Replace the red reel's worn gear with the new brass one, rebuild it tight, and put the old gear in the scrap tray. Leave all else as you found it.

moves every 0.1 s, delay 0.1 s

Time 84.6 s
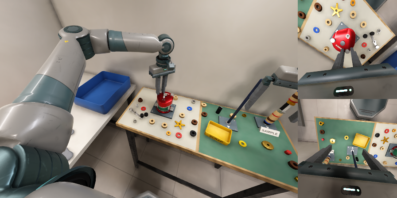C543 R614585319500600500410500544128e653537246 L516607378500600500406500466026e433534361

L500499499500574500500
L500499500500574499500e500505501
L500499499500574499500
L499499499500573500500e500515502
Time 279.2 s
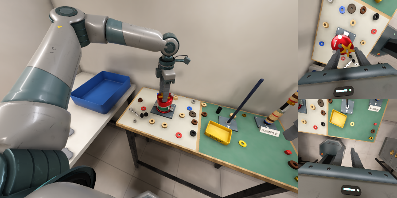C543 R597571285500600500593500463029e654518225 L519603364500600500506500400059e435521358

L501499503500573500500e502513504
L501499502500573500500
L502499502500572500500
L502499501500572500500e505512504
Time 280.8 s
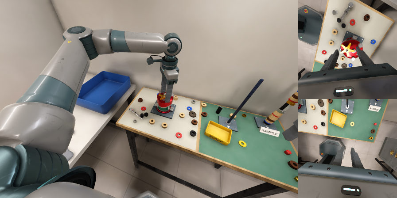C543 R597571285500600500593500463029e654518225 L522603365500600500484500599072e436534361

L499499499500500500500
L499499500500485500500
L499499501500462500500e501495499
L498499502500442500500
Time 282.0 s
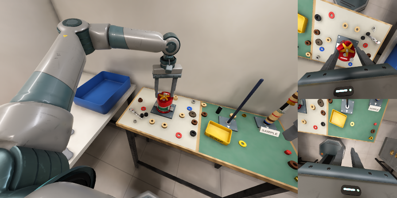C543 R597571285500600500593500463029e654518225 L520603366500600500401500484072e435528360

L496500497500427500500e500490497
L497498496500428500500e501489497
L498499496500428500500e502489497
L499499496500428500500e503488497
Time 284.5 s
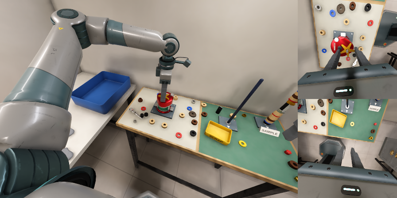C543 R597571285500600500593500463029e654518225 L519603365500600500476500403059e435522358

L501499503500572500500
L502499502500572500500
L502499502500572500500e503513504
L503499501500572500500
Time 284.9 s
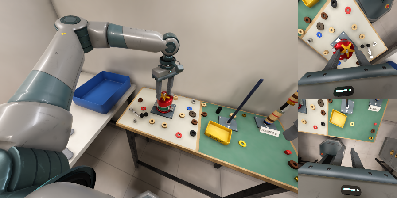C543 R597571285500600500593500463029e654518225 L519603366500600500412500453059e435526360

L503499500500572500500e505509503
L503499499500573500500
L503499499500570500500e504507502
L502499499500551500500
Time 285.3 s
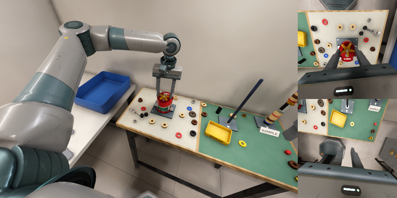C543 R597571286500600500593500463029e654518225 L521604366500600500406500534059e436530361

L501499499500528500500
hold
hold
hold
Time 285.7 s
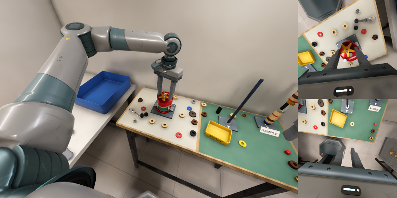C543 R597571286500600500593500463029e654518225 L521603366500600500423500564059e436531361

hold
L500499500501507500500
L500499500501514500500
L500499500501514500500
hold
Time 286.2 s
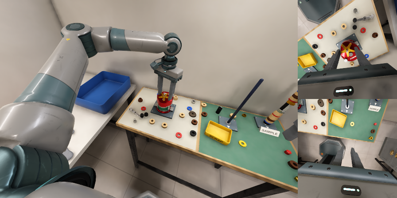C543 R597571286500600500593500463029e654518225 L521603365500600500430500571059e436531361

hold
hold
hold
L500499500500507500500
L500499499500513500500
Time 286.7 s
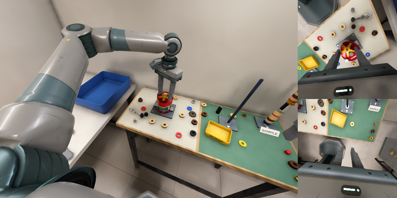C543 R597571286500600500593500463029e654518225 L521603365500600500433500574059e436532361

L500499499501513500500
hold
hold
hold
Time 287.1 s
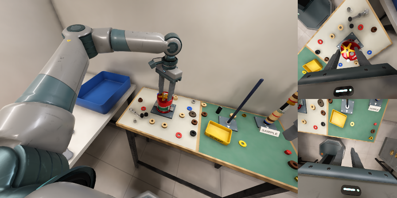C543 R597571286500600500593500463029e654518225 L521603365500600500443500582059e437533361

L500499500500508500500
L500499499500515500500
L500499499500514500500
hold
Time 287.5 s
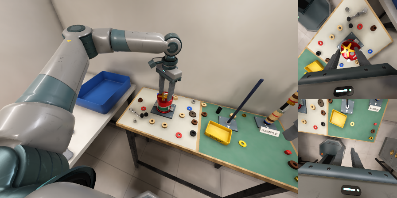C543 R597571286500600500593500463029e654518225 L521603365500600500449500586059e437533361

L500499500501503499500
hold
hold
L500499500500500500500
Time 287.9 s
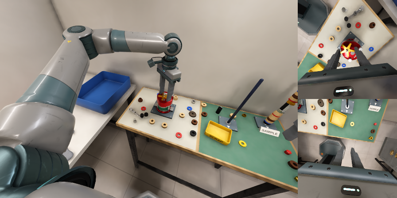C543 R597571286500600500593500463029e654518225 L521603365500600500456500590059e436533361

hold
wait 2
L500499499500514500500e501499500
L500499499500527500500
L500499499500527500500
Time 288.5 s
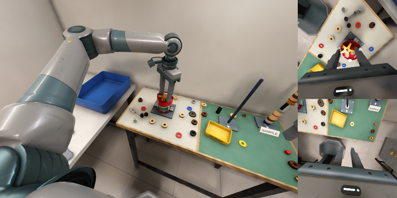C543 R597571286500600500593500463029e654518225 L521603365500600500458500591059e437533362

hold
hold
hold
hold
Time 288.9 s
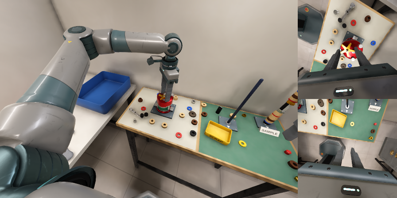C543 R597571286500600500593500463029e654518225 L521603365499600500480500598059e437534362

L500499500500505499500
L500499499500509499500
hold
hold
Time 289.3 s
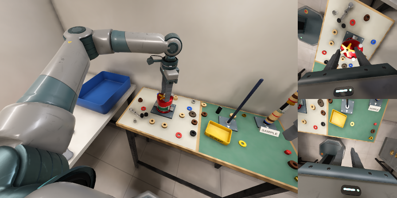C543 R597571286500600500593500463029e654518225 L522604365500600500485500599059e437534362

hold
L500499500500502500500
hold
hold
hold
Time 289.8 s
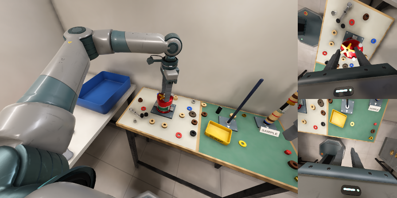C543 R597571286500600500593500463029e654518225 L522604365500600500487500599059e437534362

L500499500500501499515
hold
hold
hold
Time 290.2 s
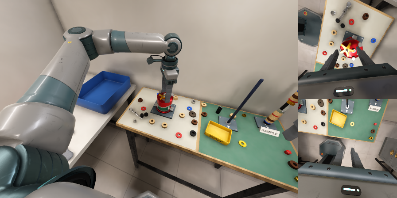C543 R597571286500600500593500463029e654518225 L522603365500600500488500599074e436534362

L499493498
L499484498
L497474499500495500500e501485497
L494469499500485500500e499482496
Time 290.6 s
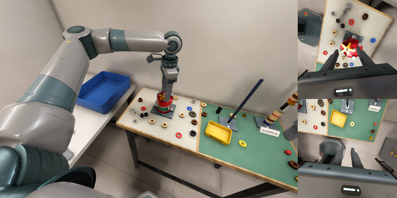C543 R597571285500600500593500463029e654518225 L522601365500600500488500599074e436534361

L485475499500473500500e489484495
L472490498500463500500e476490494
L458505497500453500460
L445514497500443500460
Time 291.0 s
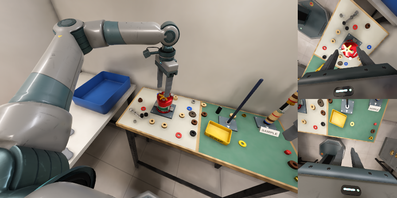C543 R597571285500600500593500463029e654518225 L516594365500600500458500591074e432528360

L437518496500435500462
L434521496500431500500e439511484
L437525496500430500500e443511482
L444529496499429500500e450513482
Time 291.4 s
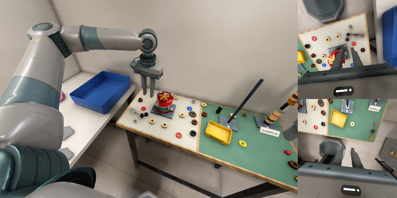C543 R597571285500600500593500463029e655518225 L496601363501600501408500539031e414531356

L454537497499429500500e459518485
L465545497499429500500e472521490
L476547498500436501500
L486541499500447501500
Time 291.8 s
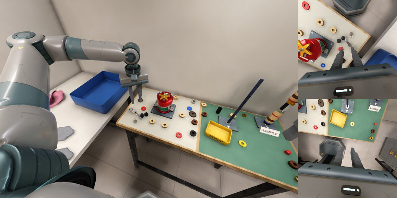C543 R597571286500600500593500463029e655518225 L481614363501600500409501459031e398536350

L494529499500464501500
L498516499500481500500
hold
hold
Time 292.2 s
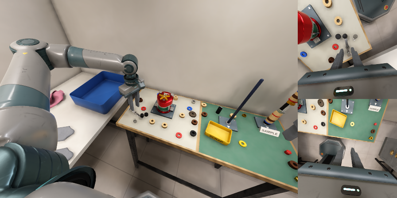C543 R597571286500600500593500463029e655518225 L479623363500600500432500426031e396541350

hold
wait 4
L501498499
hold
hold
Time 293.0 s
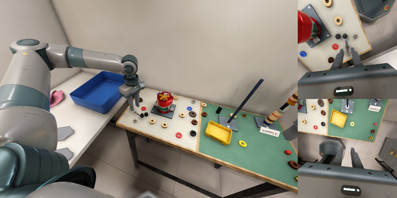C543 R597571286500600500593500463029e655518225 L479623362500600500432500426031e396541350

L500499499
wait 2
L499507498500498500500
L499516498
L499525498500497500500
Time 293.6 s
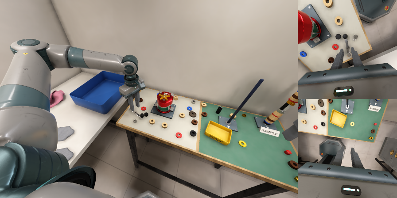C543 R597571286500600500593500463029e655518225 L479624362500600500433500426031e396541350

L499528499
L499524499e504509503
L500518499
hold
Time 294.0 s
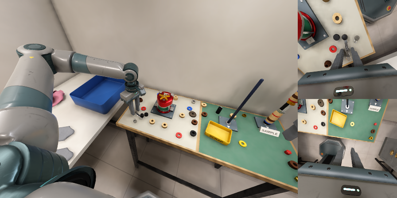C543 R597571286500600500593500463029e655518225 L479633362500600500435500424031e397545351

hold
L500500499
L500499499500500500469
hold
hold
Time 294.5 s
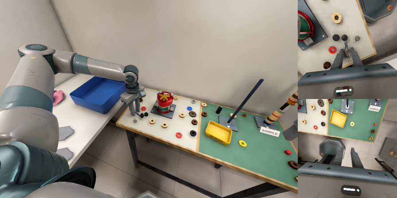C543 R597571286500600500593500463029e655518225 L479635362500600500435500424031e397546351

hold
L500498499
L500493499
L500487499
L500483499
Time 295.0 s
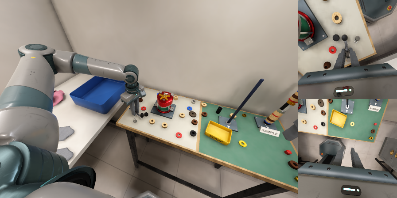C543 R597571286500600500593500463029e655518225 L479634362500600500435500424019e397546351

L499483499
L499487499
hold
hold
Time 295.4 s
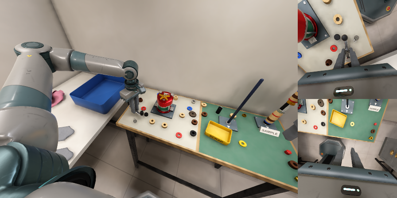C543 R597571286500600500593500463029e655518225 L479629362500600500435500424019e396544350

hold
hold
L500489499501492500500
L500477499501483500500
L502459500500469500500e499480497
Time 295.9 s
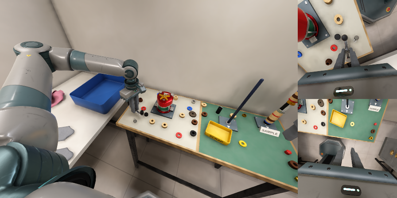C543 R597571286500600500593500463029e655518225 L479628362500600500438500422019e396543350

L506447500500458500500e503474498
L516440500500448500500e514468502
L527441500500442500500e526465506
L541449501500441500500
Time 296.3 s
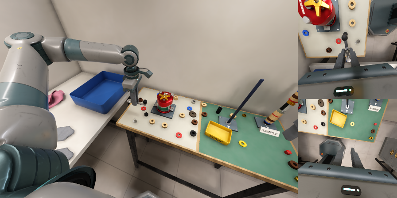C543 R597571286500600500593500463029e655518225 L482611362500600501482501402019e397536349

L551458501499441500500
L558467501499444500500
L562473502500446500500e561471512
L561476502500450500500e562473509
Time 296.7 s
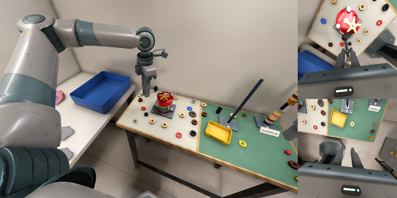C543 R597571286500600500593500463029e655518225 L498597363499600499547500412019e412525353

L557479502501453499500e558475505
L547488501501458499500e547484503
L534499501501463499500e535491502
L519508500500475499500
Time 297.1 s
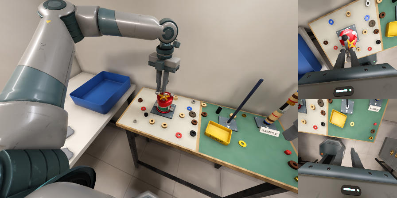C543 R597571286500600500593500463029e654518225 L517591364499600500586501449019e431516356

L508512500500486499500
L501510499
hold
hold
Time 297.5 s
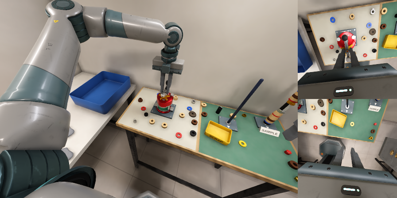C543 R597571285500600500593500463029e654518225 L520595364500600500593500464019e436516356

hold
L500500499501500503500
L501501499502500505500
L501503499502500505500
L500504500
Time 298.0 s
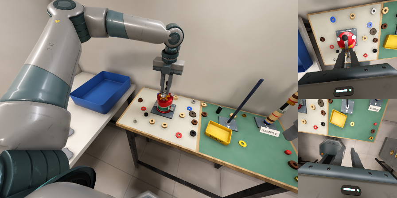C543 R597571285500600500593500463029e655518225 L520596364498600501593502464019e438516356

L498503500501500501500
L496502501
L495502501
L494502501
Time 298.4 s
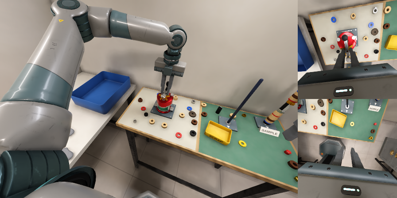C543 R597571286500600500593500463029e654518225 L520596364495600502593505464019e440516357

L496501500499500498500
L497501500499500497500
L498501499499500496500
L500501499499500497500
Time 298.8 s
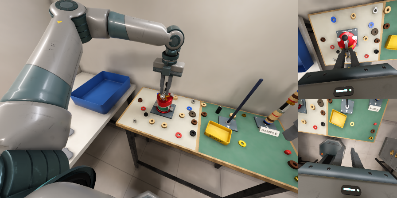C543 R597571286500600500593500463029e654518225 L520597365497600501593503464019e437517357

hold
hold
hold
hold
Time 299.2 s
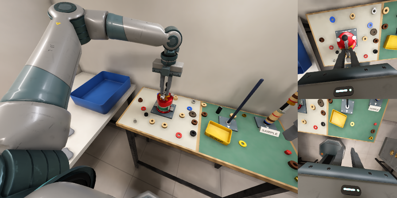C543 R597571285500600500593500463029e654518225 L520598365500600500593500464019e436518357

L500499499501500503500
L501499499502500505500
L501501499502500505500
L501502499
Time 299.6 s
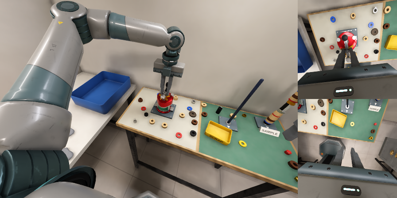C543 R597571285500600500593500463029e655518225 L520598364496600501593504464019e438517357

L500502499
L498502500
L497501500
L497501501
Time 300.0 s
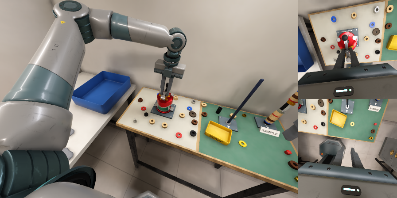C543 R597571286500600500593500463029e654518225 L520599365495600502593506464019e440517357

L498502500499500497500
L500505500498500495500
hold
L500503499499500497500
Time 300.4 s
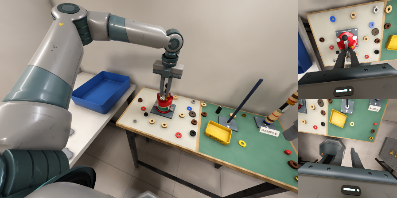C543 R597571286500600500593500463029e654518225 L520600365498600500593502464019e438518357

hold
hold
hold
L499499500500500500512
hold
